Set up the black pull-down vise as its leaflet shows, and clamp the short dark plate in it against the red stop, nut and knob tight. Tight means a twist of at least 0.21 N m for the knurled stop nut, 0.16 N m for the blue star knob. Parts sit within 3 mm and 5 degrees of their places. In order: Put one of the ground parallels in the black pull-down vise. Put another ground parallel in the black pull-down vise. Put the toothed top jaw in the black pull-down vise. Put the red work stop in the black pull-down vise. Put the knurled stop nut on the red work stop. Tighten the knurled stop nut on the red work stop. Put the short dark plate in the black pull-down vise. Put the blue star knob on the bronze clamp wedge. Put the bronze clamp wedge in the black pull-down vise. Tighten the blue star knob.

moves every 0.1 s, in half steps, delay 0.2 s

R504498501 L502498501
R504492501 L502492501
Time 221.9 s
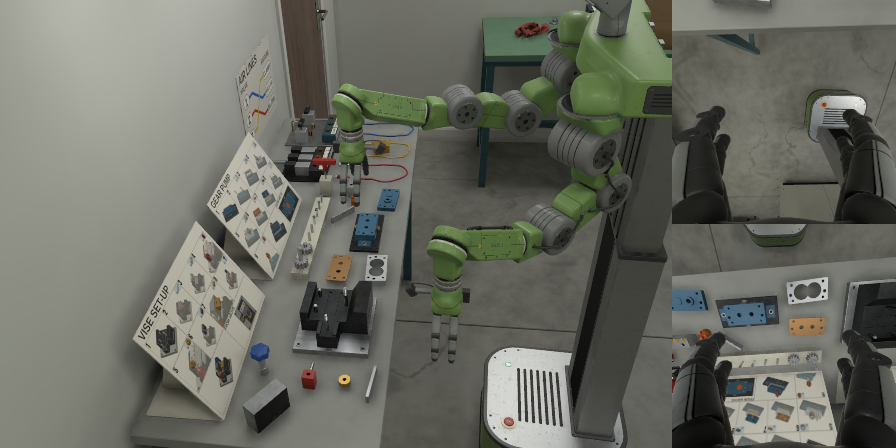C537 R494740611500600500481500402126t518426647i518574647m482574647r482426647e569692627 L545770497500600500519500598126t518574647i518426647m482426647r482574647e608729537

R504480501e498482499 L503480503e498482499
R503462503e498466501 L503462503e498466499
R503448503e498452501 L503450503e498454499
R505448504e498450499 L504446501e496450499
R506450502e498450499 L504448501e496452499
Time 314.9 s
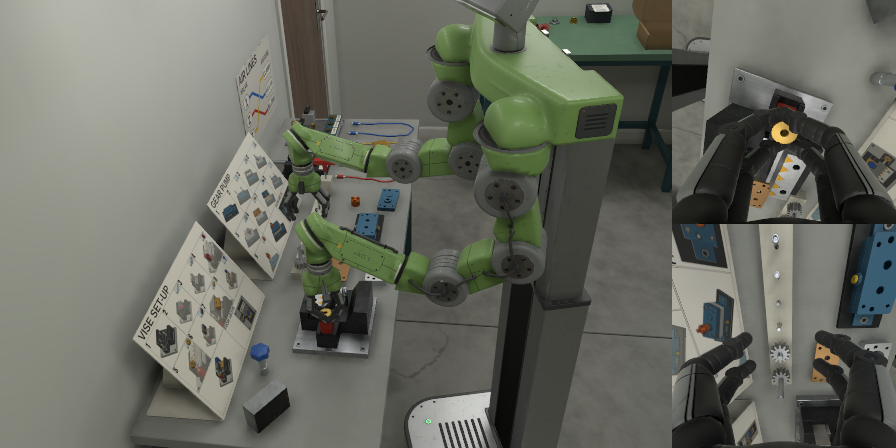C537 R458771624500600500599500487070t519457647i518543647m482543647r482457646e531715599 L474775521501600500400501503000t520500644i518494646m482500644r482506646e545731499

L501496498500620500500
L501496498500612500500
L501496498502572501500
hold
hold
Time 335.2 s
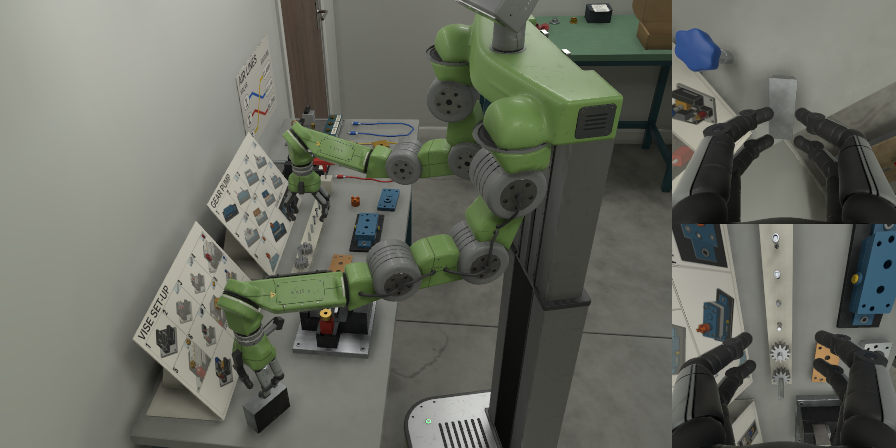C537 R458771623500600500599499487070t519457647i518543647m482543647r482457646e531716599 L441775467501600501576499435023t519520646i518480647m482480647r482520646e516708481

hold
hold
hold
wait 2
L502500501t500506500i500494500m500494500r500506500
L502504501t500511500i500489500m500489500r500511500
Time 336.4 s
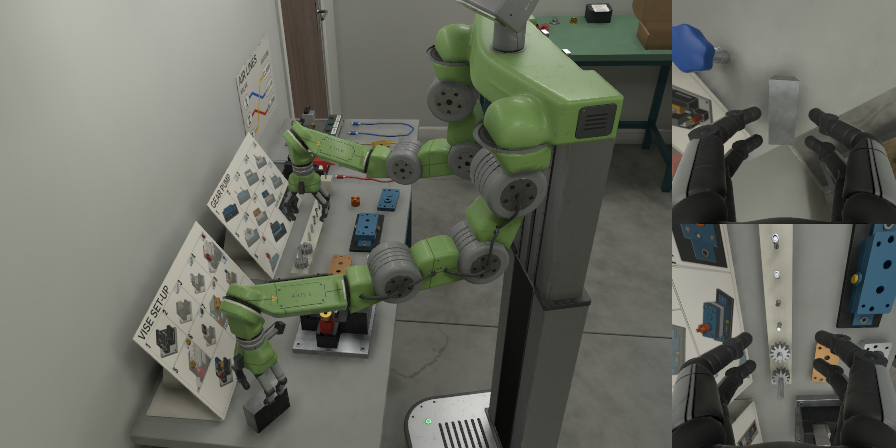C537 R458771623500600500599499487070t519457647i518543647m482543647r482457646e531716599 L440778468500600500575500434056t519536646i518465647m482465647r482535647e516710482

L504508501500502500500
L502510501
L501514502499502502500
L502518501
L502524501502502501500
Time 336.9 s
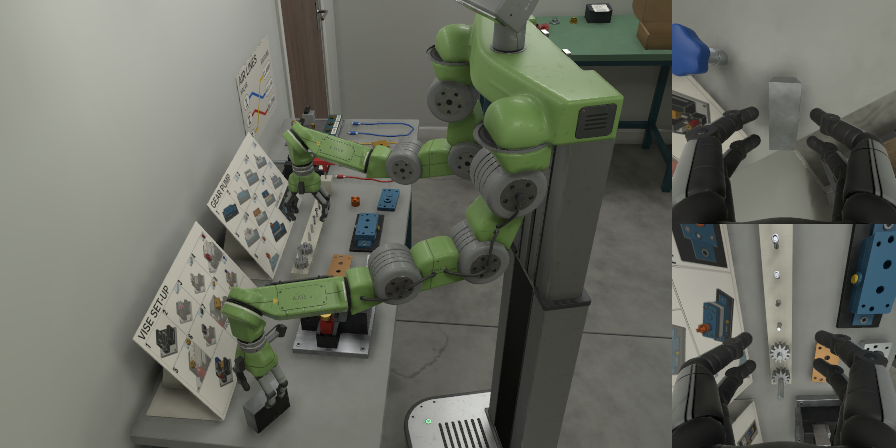C537 R458771623500600500599499487070t519457647i518543647m482543647r482457646e531716599 L440781468500600500575500433057t519536647i518464647m482464647r482536646e516711482

L502528501
L502530501
L502528499
L502522499e498516499
L502512501e500512500
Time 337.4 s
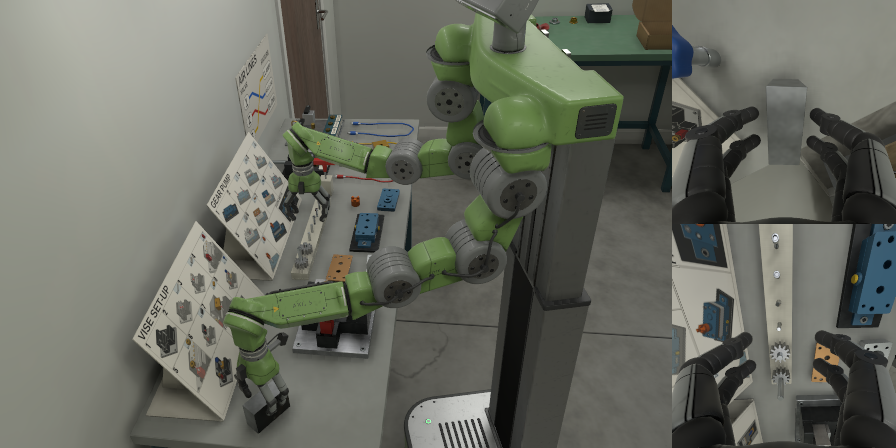C537 R458771623500600500599499487070t518457647i518543647m482543647r482457646e531716599 L440789469500600501574500433057t519536647i518464647m482464647r482536646e516713482

hold
hold
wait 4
Lt500495500i500505500m500505500r500495500
hold
Lt500495500i500505500m500505500r500495500
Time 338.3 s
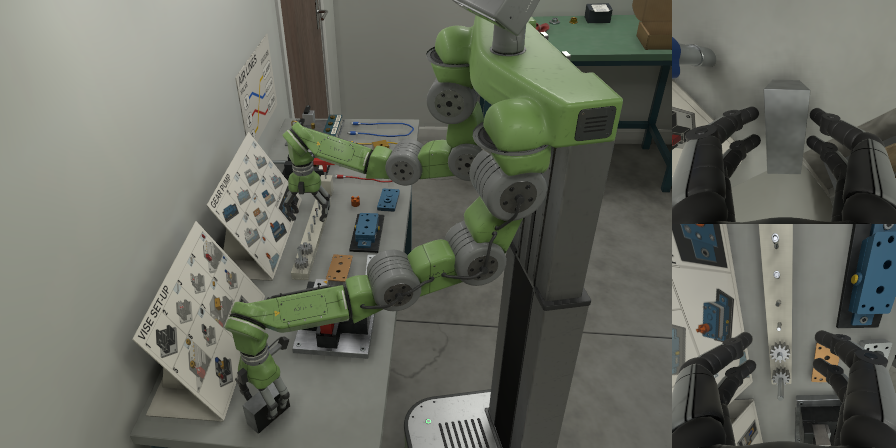C537 R458771623500600500599499487070t519457647i518543647m482543647r482457646e531716599 L440790469500600501574501433056t519536647i518464647m482464647r482536646e516715482

Lt500495500i500505500m500505500r500495500
Lt500495500i500505500m500505500r500495500
Lt500495500i500505500m500505500r500495500
Lt500499500i500505500m500506500r500495500
Lt500501500i500505500m500506500r500500499
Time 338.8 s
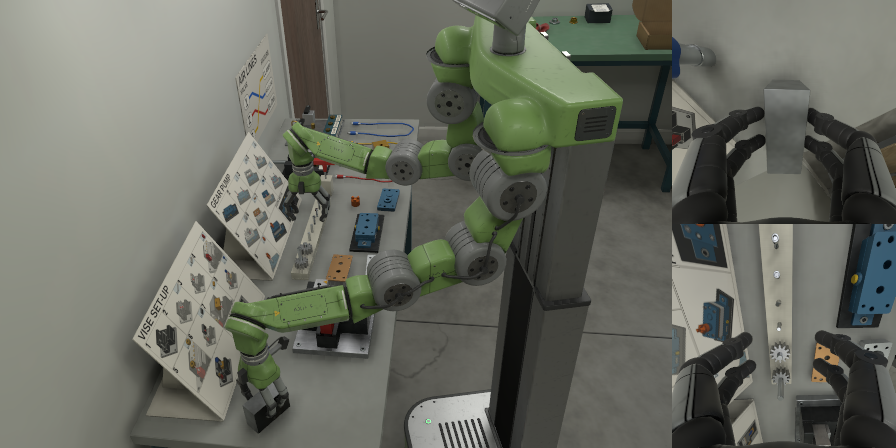C537 R458771623500600500599499487070t519457647i518543647m482543647r482457646e531716599 L440790469500600501574500433042t519529647i518471647m482471647r482529647e516715482

Lt500499500i500501500m500501500r500499500
Lt500485496i500518494m500518494r500481494
Lt500472490i500534485m500534484r500463485
Lt500465483i500545474m500545473r500453474
L502490501m500545474
L502478501t500467484r500455475
L502452501
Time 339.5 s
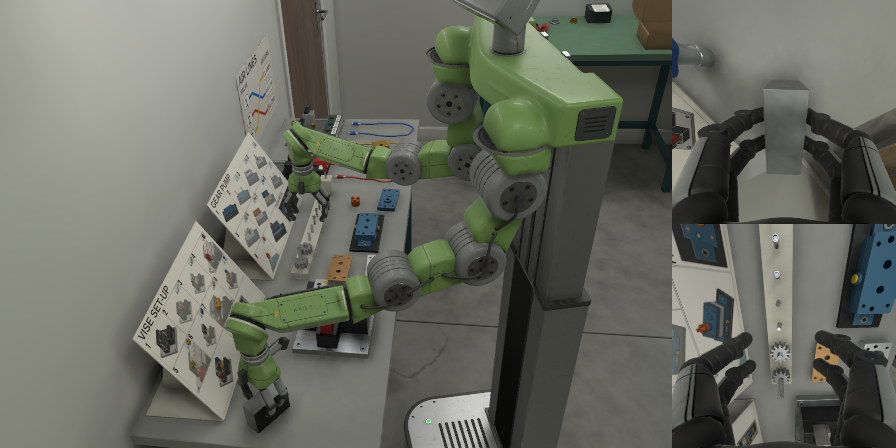C537 R458771623500600500599499487070t519457647i518543647m482543647r482457646e531716599 L440790469500600501574500433033t519525646i518476646m482476646r482525646e516715482

L500416500
L499382504
L505352510499498504500
L513356525499494502500
L518370545499490502500
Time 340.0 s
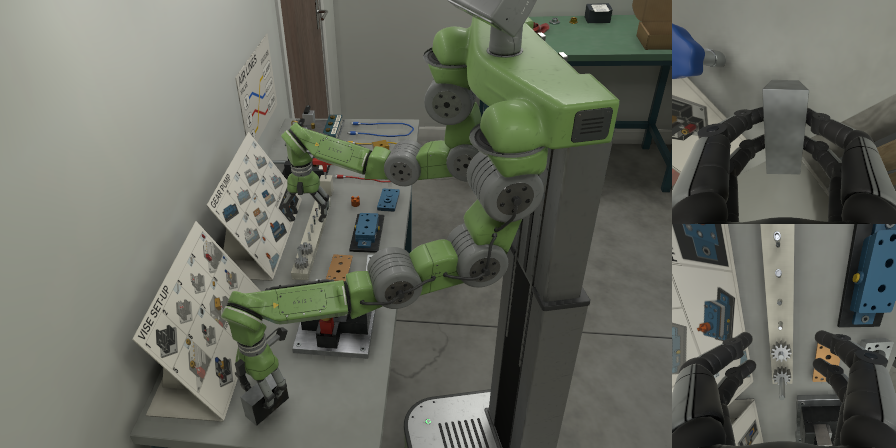C537 R457771623501600500599499487070t519457647i518543647m482543647r482457646e531716599 L441777469500600501574500433033t519525646i518476646m482476646r482525646e519709482

L532404568500486500500
L540430585500482500500
L547452595500478500500
L551470601500478500500
L553478601500476500500
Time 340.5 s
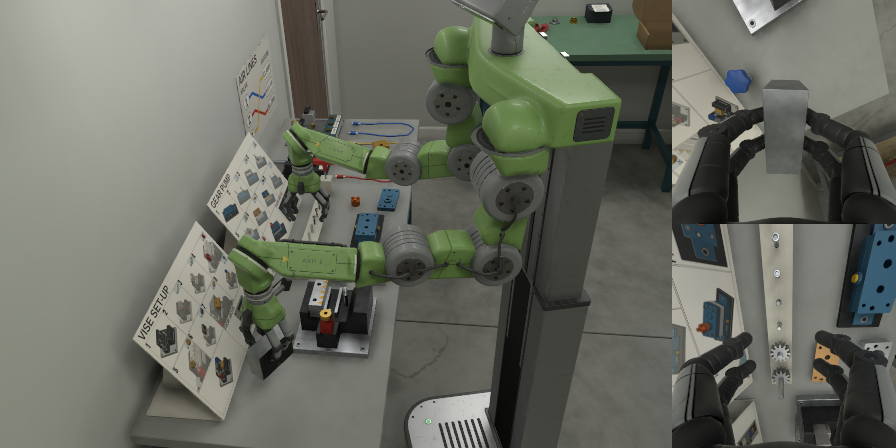C537 R458771623501600500599499487070t519457647i518543647m482543647r482457646e531716599 L447756481500600500580500440033t519525646i518476646m482476646r482525646e525702488

L553482601500476500500
L553480601500476500500
L551480601502478501500
L551482601502478501500
L551482601501478502500
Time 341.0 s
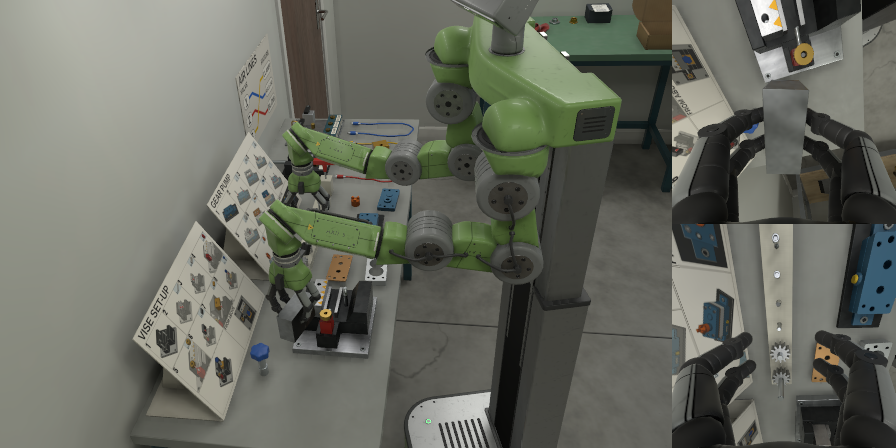C537 R458771623501600500599499487070t519457647i518543647m482543647r482457646e531716599 L461755510500600499592499460033t519525646i518476646m482476646r482525646e538703498

L552482599501478502500
L549486594502478501500
L545496586502480501500
L539510574502482501500
L528518552500488500500
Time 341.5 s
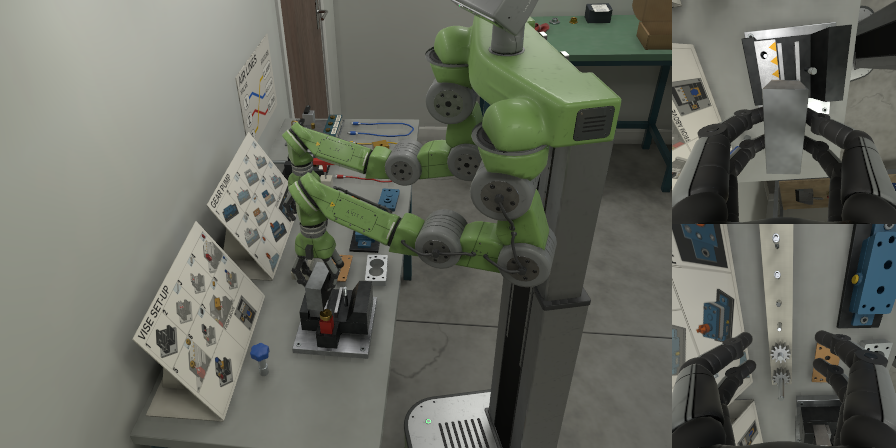C537 R458771624501600500599499487070t519457647i518543647m482543647r482457646e531716599 L474756535500600499598500479033t519525646i518476646m482476646r482525646e544706504

L515518525502494501500
L507508506
L502494499
Le488536507
hold
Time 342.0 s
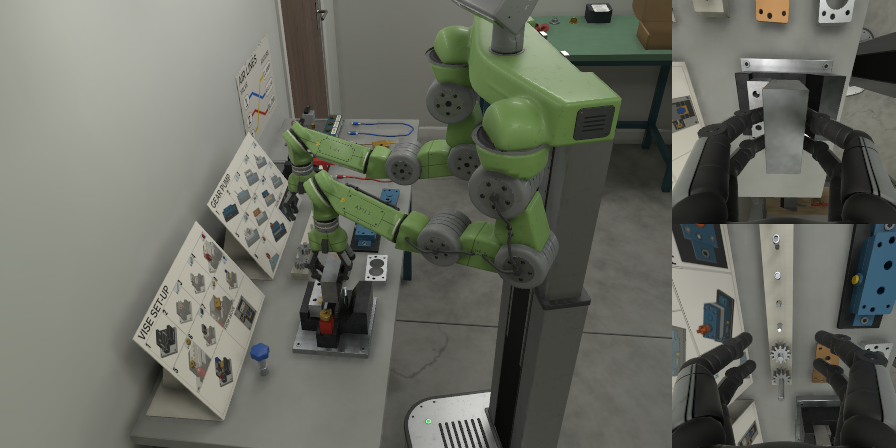C537 R458772624501600499599499487070t519457647i518543647m482543647r482457646e531716599 L478764544500600499599500486033t519525646i518476646m482476646r482525646e545709506

hold
hold
hold
L505484497
Le488534505
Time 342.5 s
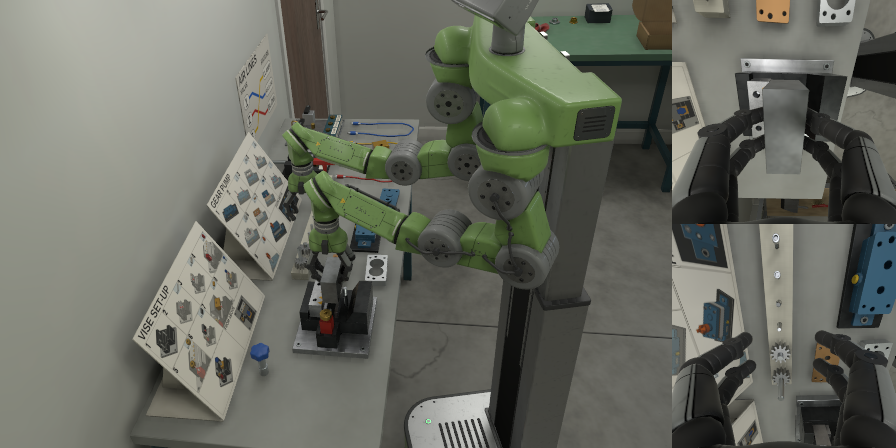C537 R458771624501600499599499487070t519457647i518543647m482543647r482457646e531716599 L478763544500600500599500486033t519525646i518476646m482476646r482525646e545708506

Le488536507
L502484499
hold
hold
hold
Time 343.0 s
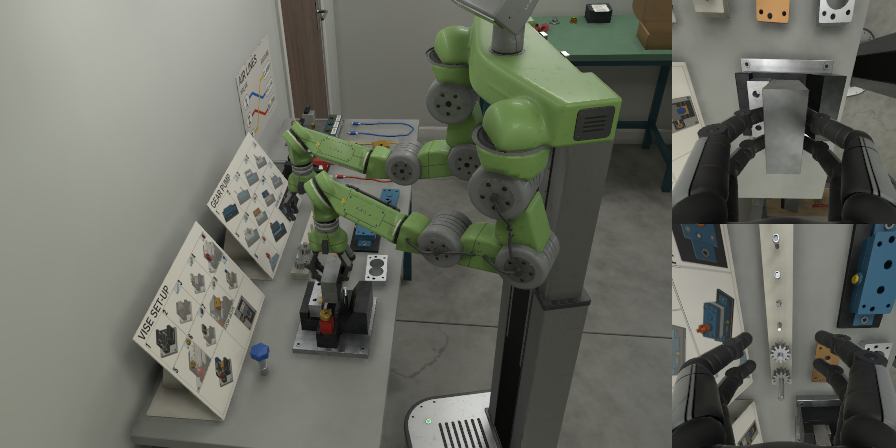C537 R458771624501600499599499487070t519457647i518543647m482543647r482457646e531716599 L478763544500600500599500486033t519525646i518476646m482476646r482525646e545708506

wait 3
L503492497
L503500497
L503510497
L503512497
L503508497
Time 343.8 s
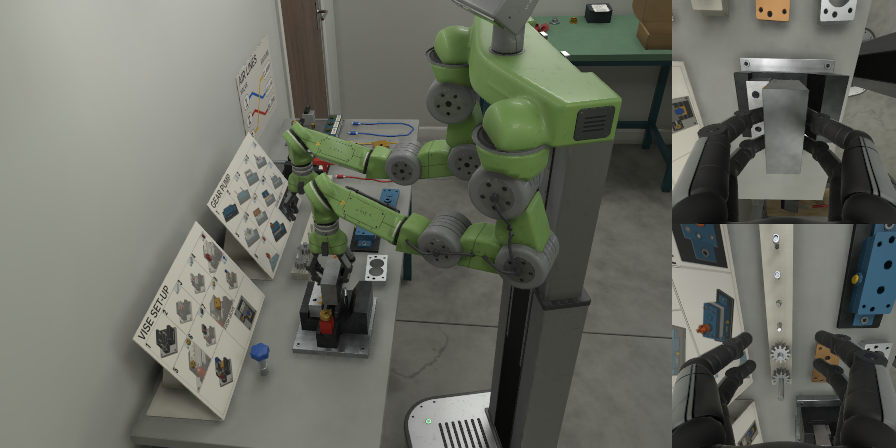C537 R458771624501600499599499487070t519457647i518543647m482543647r482457646e531716599 L478765544500600500599500486033t519525646i518476646m482476646r482525646e545709506

L503502497
L502496499
L502492499
L501488498
L499486496
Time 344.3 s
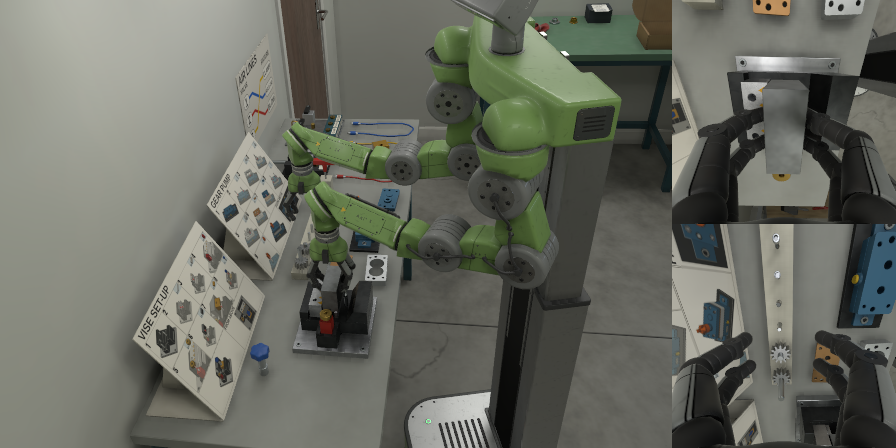C537 R458771624501600500599499487070t518457647i518543647m482543647r482457646e531716599 L478770544500600500599500486033t519525646i518476646m482476646r482525646e545711505

L498486493
L500488494
L502488494
L501490496
Le498520501
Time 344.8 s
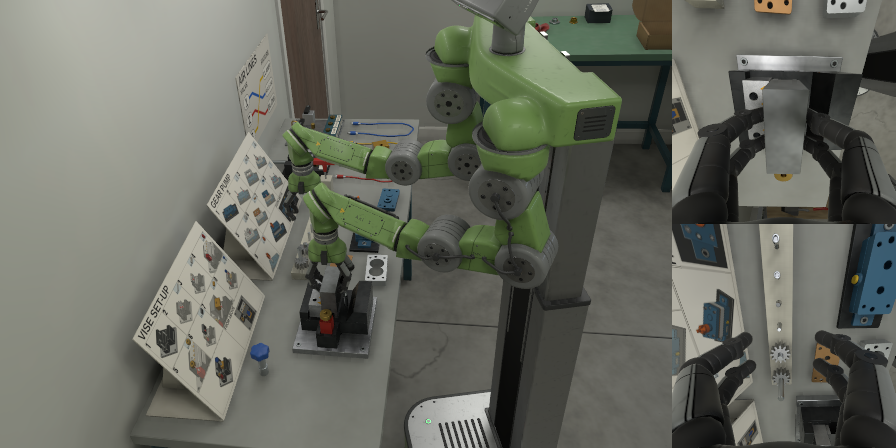C537 R458771624501600499599499487070t519457647i518543647m482543647r482457646e531716599 L477770543500600500599500486033t519525646i518476646m482476646r482525646e545712505

Le498520499
hold
hold
hold
hold
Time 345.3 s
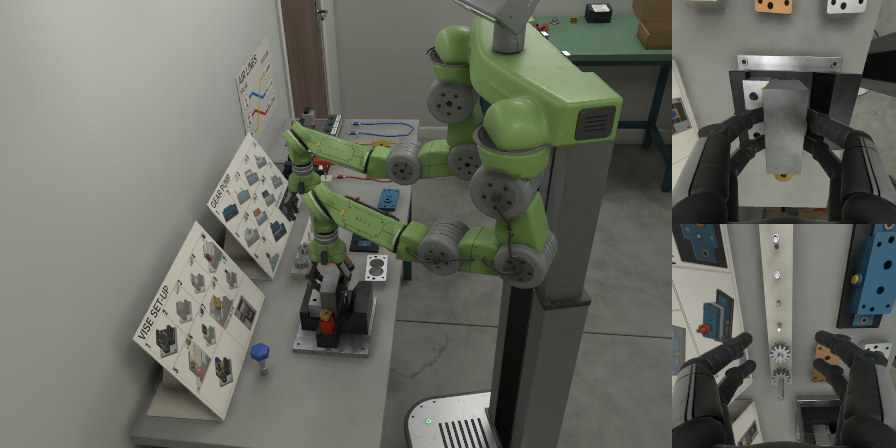C537 R458771624500600499599499487070t519457647i518543647m482543647r482457646e531716599 L477770543500600500599500486033t519525646i518476646m482476646r482525646e545714505

hold
L503502497t500482494i500525491m500525491r500475491
Lt500499500i500501500m500501500r500499500
Lt500501500i500499500m500499500r500501500
Lt500501500i500499500m500499500r500501500
Lt500501500i500499500m500499500r500501500
Lt500501500i500498500m500498500r500501500
Lt500507500i500491500m500491500r500507500
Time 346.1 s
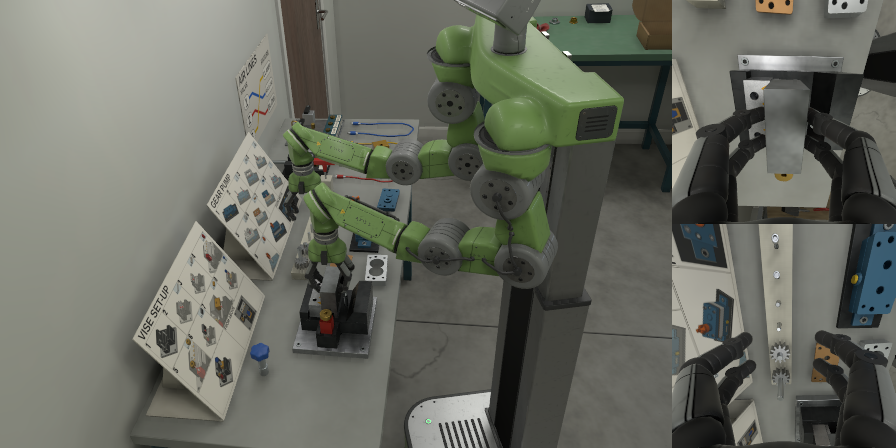C537 R458771624500600499599499487070t519457647i518543647m482543647r482457646e530716599 L477770543499600500599501486038t519528647i518474647m482474647r482529647e545714505

Lt500509500r500508500
L503500497t500505500r500505500
hold
L502492499t500499500
L502480499
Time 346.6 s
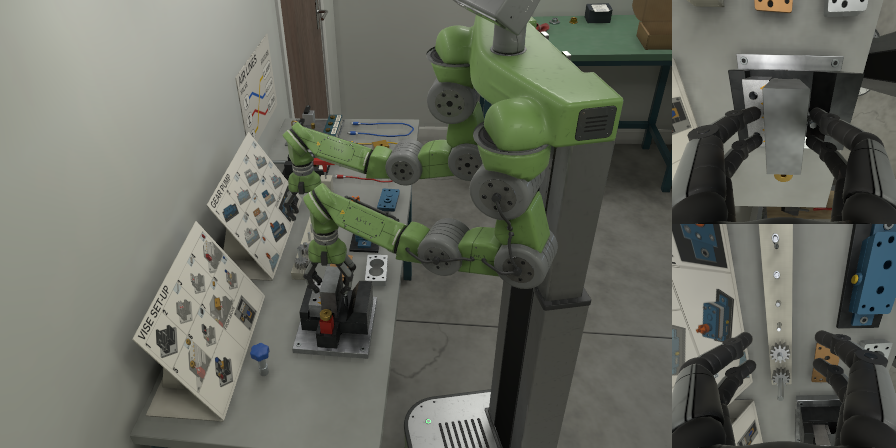C537 R458771624500600500599499487070t519457647i518543647m482543647r482457646e530716599 L477771543500600500599500486054t519536647i518466647m482466647r482535647e545714505

L501460496e496488501
L498440491500498500500e491486502
L478438475500490500500e479484500
L450456450500480500500e464484496
L429476429500472500500e450484492
